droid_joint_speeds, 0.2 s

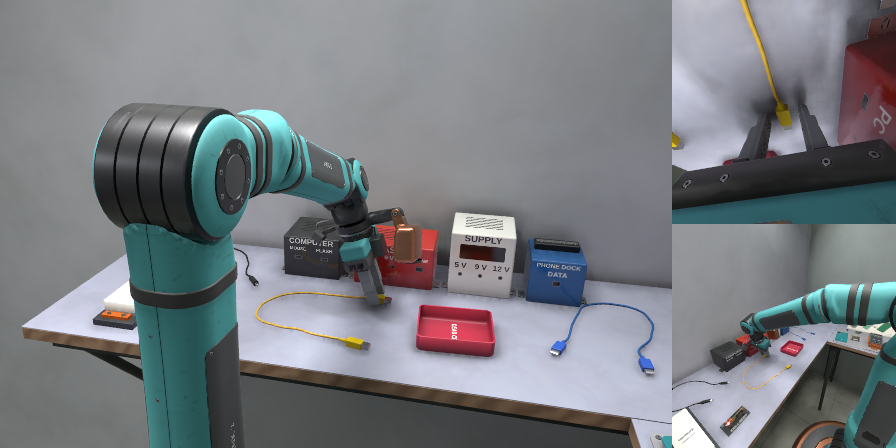R joints -9 -5 117 -20 69 96, 590 17 17, 6 -31 -95, 98 18 0, 36. Camera -344 -370 543, 83 42 -36, 45 -89 0

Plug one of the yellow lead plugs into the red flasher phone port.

[-0.01, 0.00, 0.01, 0.00, 0.00, 0.01, 1.00]
